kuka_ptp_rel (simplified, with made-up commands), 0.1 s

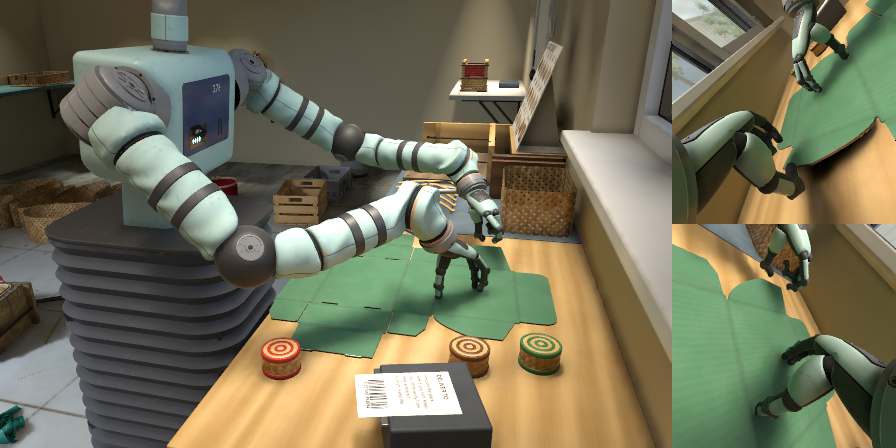R joints 50 19 -36 77 55 -74 29, 583 -31 818, 1 1 -100, 81 58 1, 67, tips 13 1 105, 18 81 105, 3 82 105. L joints 51 33 -32 65 94 -54 -33, 640 139 841, 23 -18 -96, -52 81 -27, 21, tips 13 -16 90, 14 -62 90, 5 -37 61. Torso joints 245. Base. Camera 596 -935 1279, -24 90 -35, 97 25 -2

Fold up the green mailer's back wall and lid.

R: PTP_REL {A1 -1.42, A2 0.63, A3 -0.26, A4 5.12, A5 0.52, A6 -3.33, A7 2.90}
R: GRIP(80.6)
R: SET_thumb({thumb_x -0.1, thumb_y -1.1, thumb_z 0.0})
R: SET_index({index_x 0.0, index_y 1.1, index_z 0.1})
L: PTP_REL {A1 1.19, A2 -1.60, A3 0.68, A4 -4.90, A5 3.30, A6 -2.75, A7 -6.73}
L: GRIP(8.5)
L: SET_thumb({thumb_x -0.2, thumb_y 4.6, thumb_z 0.9})
L: SET_index({index_x -0.5, index_y -4.5, index_z 1.7})
L: SET_middle({middle_x 0.0, middle_y 0.0, middle_z 1.6})
